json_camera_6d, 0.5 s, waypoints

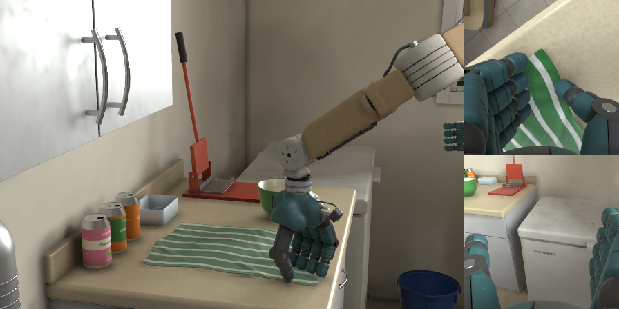R 823 -47 2281, -99 12 5, 2 -22 98, 156, tips 0 -96 181, 43 93 184, 14 93 184, -14 93 184, -43 93 184. L 150 251 1419, 3 97 24, -71 19 -68, 36, tips 0 33 180, 43 -29 183, 14 -29 183, -14 -29 183, -43 -29 183. Camera 1521, 0 -97 -23
{"right": {"position": [0.823, -0.047, 2.281], "rotation": [-0.127, -0.969, -0.211, 0.019, -0.215, 0.976], "gripper": 0.156, "thumb": [0.000, -0.096, 0.181], "index": [0.043, 0.093, 0.184], "middle": [0.014, 0.093, 0.184], "ring": [-0.014, 0.093, 0.184], "little": [-0.043, 0.093, 0.184]}, "left": {"position": [0.150, 0.251, 1.419], "rotation": [0.701, 0.156, -0.696, -0.713, 0.188, -0.676], "gripper": 0.036, "thumb": [0.000, 0.033, 0.180], "index": [0.043, -0.029, 0.183], "middle": [0.014, -0.029, 0.183], "ring": [-0.014, -0.029, 0.183], "little": [-0.043, -0.029, 0.183]}}

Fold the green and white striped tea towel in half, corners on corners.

{"right": {"position": [0.823, -0.047, 2.281], "rotation": [-0.125, -0.969, -0.212, 0.019, -0.216, 0.976], "gripper": 0.156, "thumb": [0.000, -0.096, 0.181], "index": [0.043, 0.093, 0.184], "middle": [0.014, 0.093, 0.184], "ring": [-0.014, 0.093, 0.184], "little": [-0.043, 0.093, 0.184]}, "left": {"position": [0.150, 0.254, 1.420], "rotation": [0.701, 0.157, -0.696, -0.713, 0.189, -0.676], "gripper": 0.036, "thumb": [0.000, 0.033, 0.180], "index": [0.043, -0.029, 0.183], "middle": [0.014, -0.029, 0.183], "ring": [-0.014, -0.029, 0.183], "little": [-0.043, -0.029, 0.183]}}
